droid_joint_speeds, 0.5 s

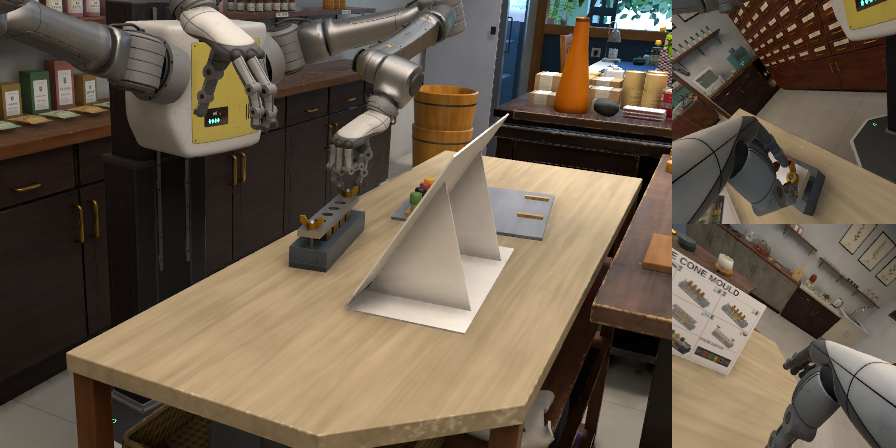R joints 92 103 -74 98 -81 67 -162, 561 -450 1144, 0 0 -100, 100 0 0, 104, tips 9 -10 133, 25 112 135, 6 113 135, -11 113 131. L joints 99 52 -91 126 113 -37 -26, 464 -12 942, 0 0 -100, 30 95 0, 15, tips 15 -28 133, 18 -70 134, 7 -47 80, -11 -43 72. Torso joints 649. Base. Camera 1300 -1254 1337, -54 78 -31, 81 58 4

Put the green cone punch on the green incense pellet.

[0.00, 0.00, 0.00, 0.00, 0.00, 0.00, 0.00, 0.00, 0.000, 0.000, 0.000, 0.000, 0.000, 0.000, 0.000, 0.000, 0.000, 0.000, 0.000, 0.000, 0.21, 0.38, -0.31, 0.26, -0.56, 0.26, 0.96, 0.80, 0.000, 0.002, 0.002, -0.002, -0.013, 0.004, 0.000, 0.000, 0.000, 0.000, 0.000, 0.000, 0.000, 0.000, 0.000, 0.000]
